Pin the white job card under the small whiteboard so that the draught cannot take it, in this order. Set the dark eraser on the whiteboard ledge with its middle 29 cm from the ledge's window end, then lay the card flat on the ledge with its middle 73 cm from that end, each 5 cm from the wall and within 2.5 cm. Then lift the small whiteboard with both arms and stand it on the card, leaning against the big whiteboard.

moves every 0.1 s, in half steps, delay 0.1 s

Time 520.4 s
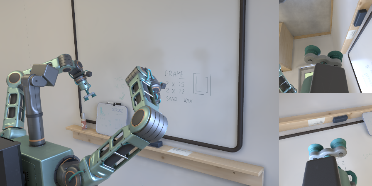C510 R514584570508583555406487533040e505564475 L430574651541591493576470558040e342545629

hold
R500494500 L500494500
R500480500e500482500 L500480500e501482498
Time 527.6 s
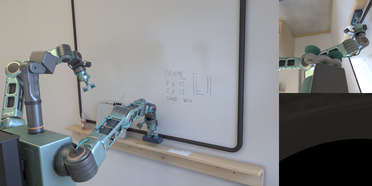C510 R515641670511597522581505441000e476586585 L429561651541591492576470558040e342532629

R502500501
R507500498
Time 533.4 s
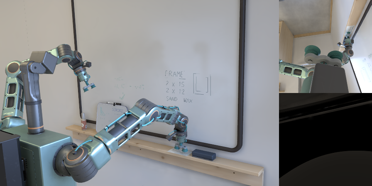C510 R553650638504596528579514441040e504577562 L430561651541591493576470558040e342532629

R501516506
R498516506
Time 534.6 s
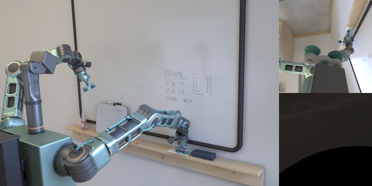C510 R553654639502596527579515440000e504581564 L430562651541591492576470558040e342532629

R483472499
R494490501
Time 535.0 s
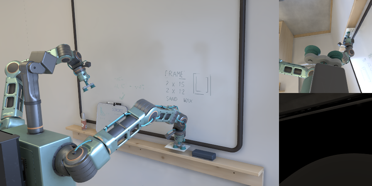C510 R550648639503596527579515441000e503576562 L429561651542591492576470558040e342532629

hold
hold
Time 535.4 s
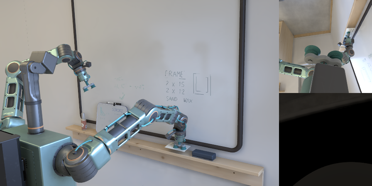C510 R550649639502596527579515440000e503576562 L430561651541591492576470558040e342532629

R417500569503498497500 L483550564525520495500
R414500569504500498500 L483548564528520494500
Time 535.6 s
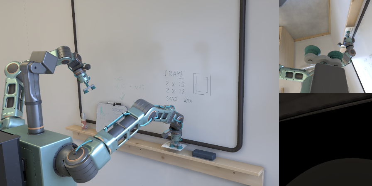C510 R544648644502596528579515441000e500575566 L429565655543590497579464550040e339534631

R418498565504500498500 L486546558529520496500
R421498562504500498500 L488544555528520497500
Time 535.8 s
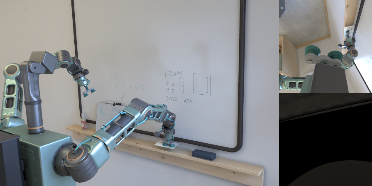C510 R534649653504596529580515441000e495575570 L427571663545589503581458541040e336536634

R421500562504500498500 L487546557528520497500
R418500565504498498500 L486548561528520497500
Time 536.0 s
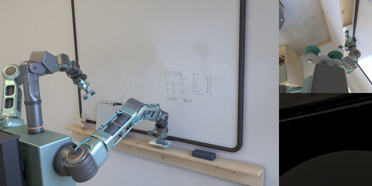C510 R526648659504595530580515441000e490576574 L426576669546588509584454530040e333538636

R418498568504498498500 L485548563528518500500
R420500566504500498500 L486546561528518500500
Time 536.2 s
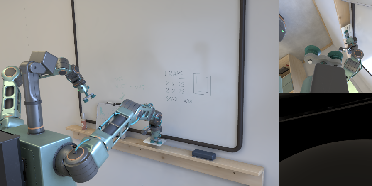C510 R517648666505595532580515442000e485578578 L424581675548587515585450518040e331540638

R425504563504500498500 L489546558528518500500
R435508558504500498500 L487546557529518503500
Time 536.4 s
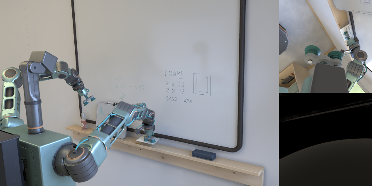C510 R508648674505594532580515442000e478582583 L423586682549585520586449507040e329542640

R452518549 L486546558530518504500
R471526538 L487546559529518503500
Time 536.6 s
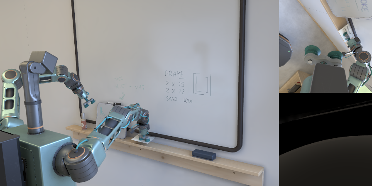C510 R501649680506594534580515442000e472588587 L421591688549583526586450496040e328544642

R484528523 L489546558529516503500
R494524511501500498530 L489546558529516506500
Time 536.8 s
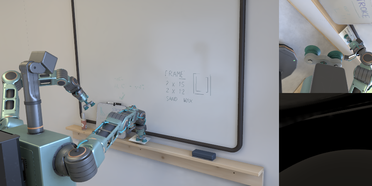C510 R497651684506594534580515442000e468597590 L420596695550580532586452484040e327546644

R500514503 L487546557531516507500
L487546557531516507500
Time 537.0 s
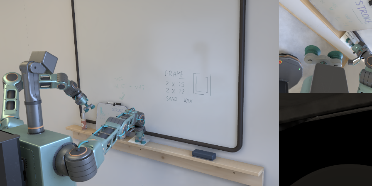C510 R496654686507594534580515442000e467601591 L419601702551578537586456474040e326549646

L486546558531516507500
L487544557528514507500
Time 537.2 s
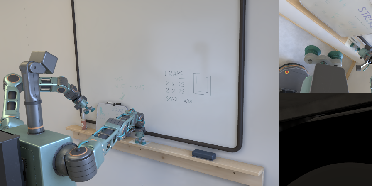C510 R496655686507594534580515442040e467602591 L417608709551574544585464462040e326552649

Re497512503 L492528535516508506500
Re492524504 L498508512
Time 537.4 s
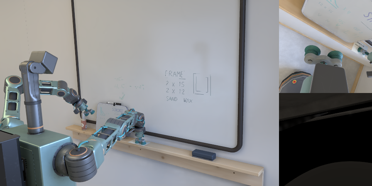C510 R496655686507594534580515443040e467602591 L416611714551571548584469456040e326554650

Re492528506 L500500500503500500500
R499490494 L496514517510504503500
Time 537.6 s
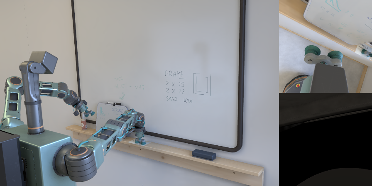C510 R496655686507594534581515443040e466605591 L415613716551571549584471454040e326554651

R499480492502500501500 L491534542522510508500e500526518
R494472492507502498500e501444496 L491538549522512508500
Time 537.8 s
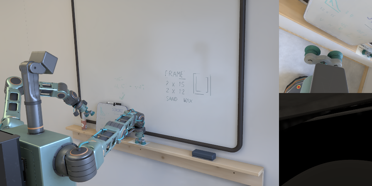C510 R496654685507594534581515443040e465606592 L415614717551570550584473453040e326555651

R485470487510502490500e512424489 L489530538518508507500
R475466480510502485500e533418478 L493520528516506506500
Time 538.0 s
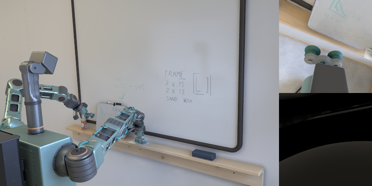C510 R496652685507593537580517442040e465600591 L414618723551567554582480447040e326559654

R472460474510502485500e559432466 L495518522515506504500
R463450482515502481500 L496526530518508507500
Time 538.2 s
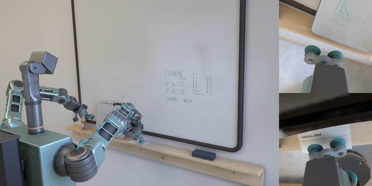C510 R493648683512591540581514443040e469591589 L413621726551565557581485444040e327560655

R448438494523502475500 L490540546522510511500
R430436510529504472500e507452482 L489536545521508509500
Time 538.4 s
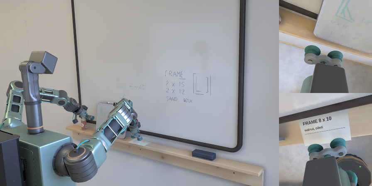C510 R490643680519587545581512443040e475585585 L413623729551563559580491441040e327562656

R420444525530506470500e468474505 L491516524
R419454539528506469500 L496502505504500501500
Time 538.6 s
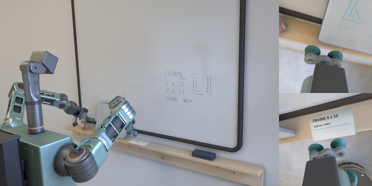C510 R483636681528580553582509443040e477579582 L412627734551560562578499438040e329564658

R424464549528506469500
R443476541522504477500
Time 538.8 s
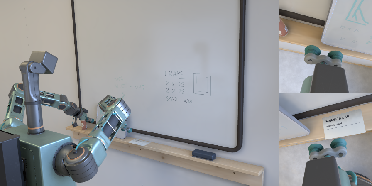C510 R474631685538570561581506442040e470577584 L411628735550559563578500438040e329564658

R472490521
R496498505503500497500
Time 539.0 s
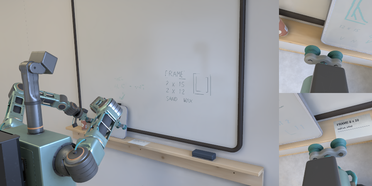C510 R467628690546560566581503441040e461578587 L411628735550559563578500438040e329564658

R504500498
L501498498
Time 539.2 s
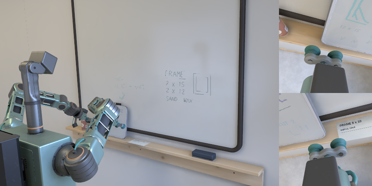C510 R466628691546559566581503441040e460579588 L411628735550559563578500438040e329564658

hold
hold
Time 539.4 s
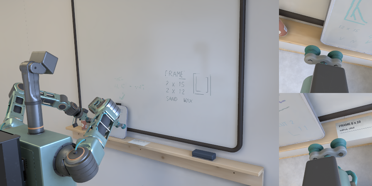C510 R467628691546559566581503441040e460579588 L411628735550559563578500438040e329564658

R500502500 L499500502
R503502500
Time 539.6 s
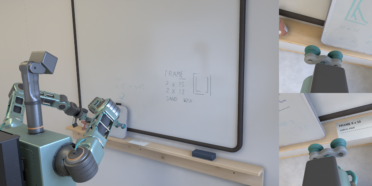C510 R466628691546559566581503441040e460579588 L411628735550559563578500438040e329564658

hold
hold
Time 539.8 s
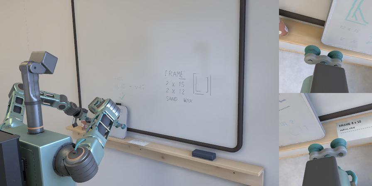C510 R466628691546559566581503441040e460579588 L411628735550559563578500438040e329564658

L498500499
hold
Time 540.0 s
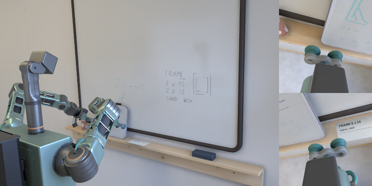C510 R467628691546559566581503441040e460579588 L411628735550559563578500438040e329564658

Re513516503
Re526536506
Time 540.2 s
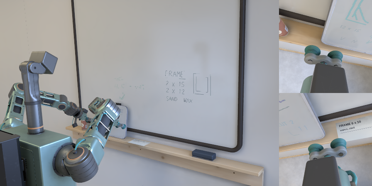C510 R466628691546559566581503441040e461580588 L411628735550559563578500438040e329564658

Re529542506
Re526544506
